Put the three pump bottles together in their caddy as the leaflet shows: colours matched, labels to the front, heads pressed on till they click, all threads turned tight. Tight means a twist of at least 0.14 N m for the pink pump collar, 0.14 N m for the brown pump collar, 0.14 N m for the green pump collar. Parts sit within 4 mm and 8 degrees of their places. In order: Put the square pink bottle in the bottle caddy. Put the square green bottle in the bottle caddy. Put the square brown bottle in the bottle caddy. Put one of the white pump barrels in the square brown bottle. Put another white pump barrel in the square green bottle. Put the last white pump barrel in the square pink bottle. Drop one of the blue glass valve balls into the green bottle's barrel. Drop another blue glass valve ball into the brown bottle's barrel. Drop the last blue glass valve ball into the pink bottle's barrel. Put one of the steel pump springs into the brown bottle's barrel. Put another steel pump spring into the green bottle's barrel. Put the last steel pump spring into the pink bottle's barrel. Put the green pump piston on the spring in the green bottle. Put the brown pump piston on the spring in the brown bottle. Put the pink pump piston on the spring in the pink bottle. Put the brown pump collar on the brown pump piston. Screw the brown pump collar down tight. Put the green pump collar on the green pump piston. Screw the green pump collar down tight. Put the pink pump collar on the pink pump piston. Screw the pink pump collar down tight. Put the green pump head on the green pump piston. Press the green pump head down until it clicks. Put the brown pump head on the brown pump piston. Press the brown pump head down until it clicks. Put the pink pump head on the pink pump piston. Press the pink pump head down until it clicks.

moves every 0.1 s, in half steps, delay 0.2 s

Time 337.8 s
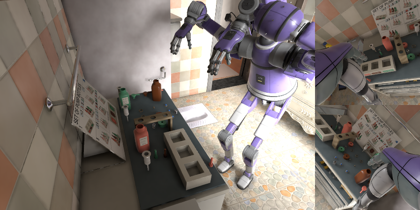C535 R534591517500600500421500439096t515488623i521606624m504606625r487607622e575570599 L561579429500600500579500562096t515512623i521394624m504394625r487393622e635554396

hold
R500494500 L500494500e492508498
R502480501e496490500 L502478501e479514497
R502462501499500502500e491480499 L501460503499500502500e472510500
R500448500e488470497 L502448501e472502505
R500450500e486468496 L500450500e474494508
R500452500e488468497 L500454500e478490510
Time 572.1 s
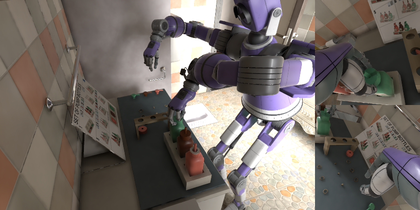C535 R491606494500600500445500416010t515529624i515565625m506543574r490540565e557575562 L517626406501600500581499559038t515482625i524429626m506430626r490460565e562553356

L502500501502606501500t501478495i498513497m500511497r500500497e570502439
L502502501502600501500e556490459
L503500499503588499500r500500497
L501500498503576499500
L499502497502566501500r500499497
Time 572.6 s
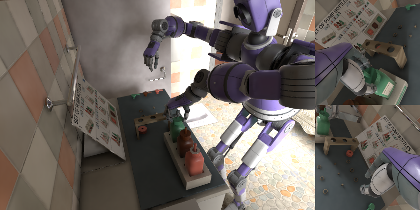C535 R491606494500600500445500416010t515529624i515565625m506543574r490540565e557576562 L517626406500600499594499467036t515481624i524429626m506431625r490460560e579552339

L497502498500560500500e502528489
L498502499500564500500e498568480
L501502498501570498500r500499499
L501500498501574498500
L501502498500584500500
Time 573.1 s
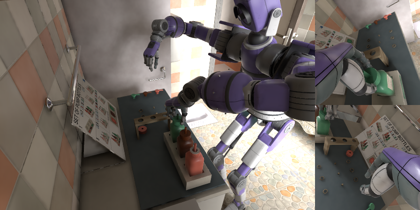C535 R491607494500600500445500416010t515529624i515565625m506543574r490540565e557576562 L517626406500600500557500418036t515481624i524430626m506431625r490459557e581557336

L499502497500600500500t500478495r500499499
L498502499498612499500e429534558
L499504502498618499500
L500502500499618502500e425508581
L500504500497618501500
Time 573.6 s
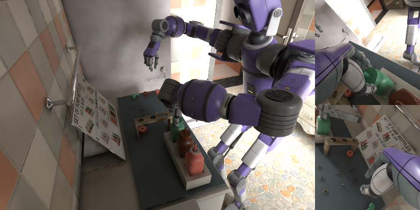C535 R491606494500600500445500416010t515529624i515565625m506543574r490540565e557576562 L517626405500600500483500401036t515481625i524430626m506431625r490457556e570572342

L498502499497590501500
L498502499496546500500e471494541
Lt500482496i499511497m500509496
L499500497497502501500t500484497i499510498m500508497
Lt500481496i499511498m500509497
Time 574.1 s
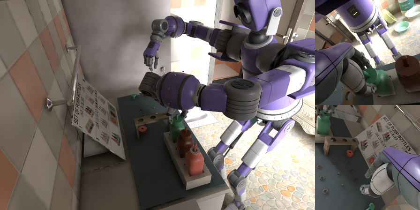C535 R491607494500600500445500416010t515529624i515565625m506543574r490540565e557575562 L517627406500600501415501448036t515481624i524430626m506431626r490457556e556573359

Lt500483497i499509498m499508498
Lt500484497m499507498
Lt500488498i499507498m500506498
Lt500496500i500502500m501502500
Lt500501500i500499500m501500500
Lt500501500i500499500m500499500
L498502499500492500500t500501500i500498500m500498500
L500502500500454500500t500502500i500498500m500498500
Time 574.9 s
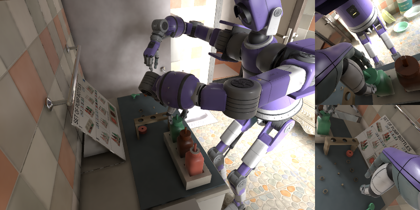C535 R491607494500600500445500416010t515529624i515565625m506543574r490540565e557575562 L517626406500600500415500448038t514483625i525429626m507430626r490457556e556572360

L500502500500412500500t500505500i500493500m500493500r500501502e548500433
L501500498500390500500t501504500i499492500m500491500r500501505
L501498498502388501500t501501500i499495500r500501505e572486419
L500498500502388501500m500498500r500501506
L500498500502388501500r500501505
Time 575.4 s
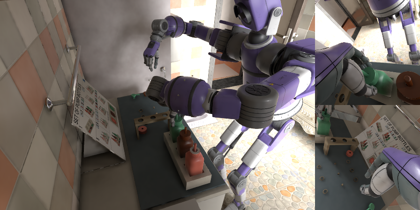C535 R491606493500600500445500416010t515529624i515565625m506543574r490540565e557575562 L517627405500600499453499412050t514487625i525422626m507422626r490458558e564573349

L502498501502400501500t500499500m500501500r500501504e558454460
L502498501502410501500e542430480
L502498501502420501500
L502500501502428501500r500500501
L502500501502432501500e510464503
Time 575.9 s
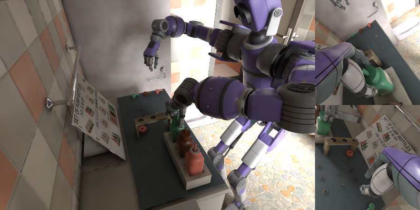C535 R491606493500600500445500416010t515529624i515565625m506543574r490540565e557575562 L517627405501600499545499410051t515486625i524420626m507420626r490460565e579562336

L501498503502436501500e503508495
L500500500500428500500
L498500499500420500500
L497500501499412502500
L497498501499400502500e444508541
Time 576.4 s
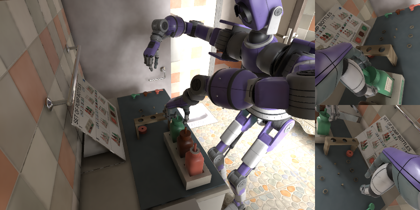C535 R491606494500600500445500416010t515529624i515565625m506543574r490540565e557575562 L517627405501600500586499448051t515486625i524420626m507420626r490460566e581556336

L499498502499392502500e429500558
L499500502500386500500e422500575
L499498502497398501500
L500500500497438501500
hold
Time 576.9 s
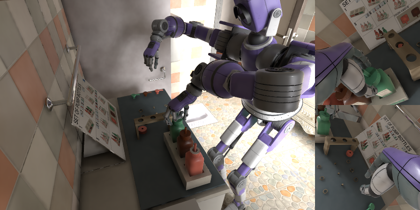C535 R491606494500600500445500416010t515529624i515565625m506543574r490540565e557576562 L517627405500600501590499544051t515486625i524420626m507420626r490460566e567558348

L503500499499496497500
hold
hold
Lt500497500i500504500m500504500
Lt500495500i500506500m500506500
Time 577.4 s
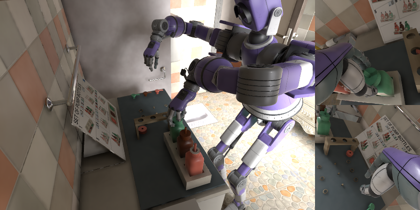C535 R491606493500600500445500416010t515529624i515565625m506543574r490540565e557575562 L517627405500600500575500567051t515486625i524420626m507420626r490460566e562558354

Li500506500m500506500
L500502500500502500500t500495500i500507500m500506500
Lt500496500i500507500m500506500
Lt500500499i500502499m500506499
Lt500494499i499504499m500502499
